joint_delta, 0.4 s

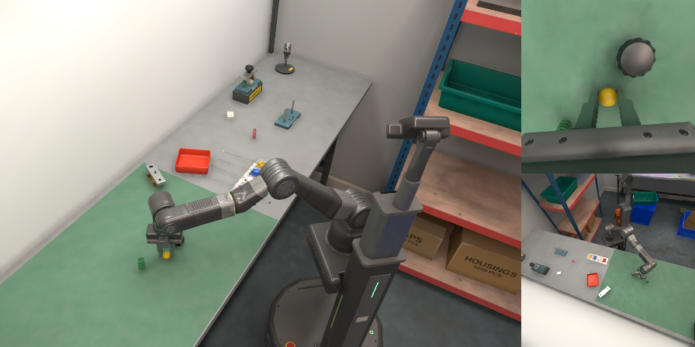R joints -101 61 32 0 87 111, -15 710 20, 0 0 -100, -17 -99 0, 27. Torso joints 397. Base. Camera -987 702 1228, 72 -22 -66, -22 -97 8

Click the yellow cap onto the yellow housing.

R515435513499551460474 B500500500
